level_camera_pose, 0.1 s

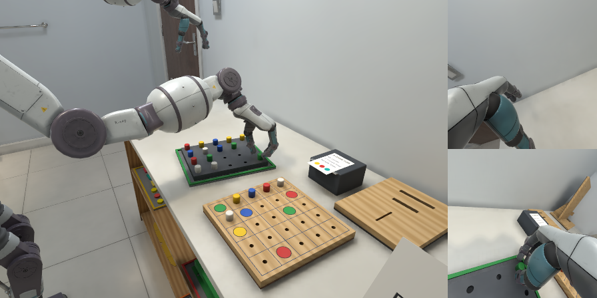R 109 454 846, 0 100 1, 89 1 -45, 22, tips 21 37 153, 34 79 154, 9 79 154. L -140 172 1278, 0 100 0, -77 0 -64, 119, tips 22 14 152, 30 -130 154, 6 -130 154. Camera 512, -1 47 88, 100 3 0
R527613462500600501589501455022t500500500i500500500m500500500 L465543569500600500423500436119t500500500i500500500m500500500

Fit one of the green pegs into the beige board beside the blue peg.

R527616462500600501589500455022i500499500
